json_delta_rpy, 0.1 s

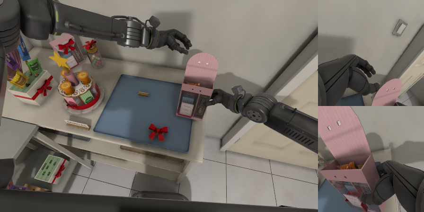R 493 -149 137, 4 86 -51, 93 -23 -30, 43, tips 10 10 104, 18 65 105, 4 66 105, -10 66 102, -23 62 91. L 593 -68 296, -25 -84 -48, -96 27 3, 22, tips 13 -22 104, 20 -56 106, 5 -57 105, -8 -33 55, -18 -33 50. Base. Head 3 56. Camera 127 0 629, 55 3 -83, 6 -100 0

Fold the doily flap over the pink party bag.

{"right": {"position": {"x": -0.3, "y": 0.6, "z": 0.3}, "grip": 0.34}, "left": {"position": {"x": 0.0, "y": 0.0, "z": 0.8}}}
